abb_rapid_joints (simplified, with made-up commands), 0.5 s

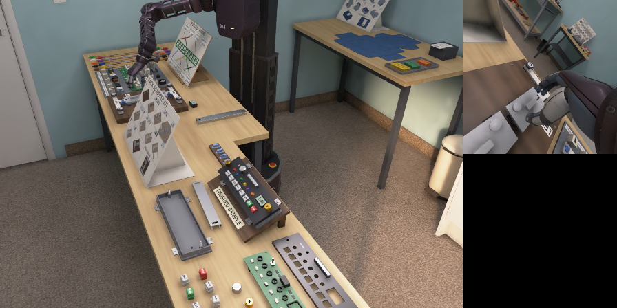R joints 67 59 -92 104 35 -56 75, 522 -257 874, 0 0 -100, 99 -17 0, 48, tips 12 9 104, 20 70 105, 5 70 105, -8 33 55, -18 33 50. Torso joints 703. Base. Camera 1731 1234 1707, -66 -50 -55, -60 80 0
MoveAbsJ [67.2,59.4,-92.3,103.8,34.9,-55.9,74.7], v10, fine, tool0;
g_MoveTo 47.8;
Set_thumb [12.3,9.3,104.4];
Set_index [20.3,69.6,105.3];
Set_middle [5.3,69.8,105.2];
Set_ring [-8.1,33.4,55.4];
Set_little [-18.1,32.9,49.9];
Set_torso [702.6];
Set_base [0.0,0.0,0.0];

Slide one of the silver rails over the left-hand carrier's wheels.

MoveAbsJ [67.1,51.0,-95.7,115.8,30.8,-57.9,70.4], v300, fine, tool0;
g_MoveTo 48.0;
Set_thumb [12.4,9.1,104.4];
Set_index [20.3,69.8,105.3];
Set_middle [5.2,69.5,105.2];
Set_little [-17.9,32.9,49.9];
Set_base [0.1,0.0,0.0];
